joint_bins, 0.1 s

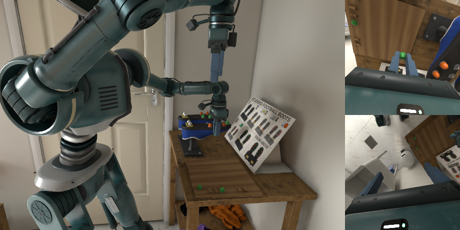R joints 129 2 -97 71 129 -97 69, 413 52 487, 0 0 -100, 0 100 0, 110. L joints 26 65 -24 108 70 -99 49, 402 389 171, 1 -1 -100, -39 92 -1, 17. Torso joints 438. Base. Camera 475 -613 583, -26 91 -32, 96 28 2

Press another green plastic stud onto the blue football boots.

128 128 128 128 128 128 128 255 126 136 133 119 134 130 116 0 128 128 128 128
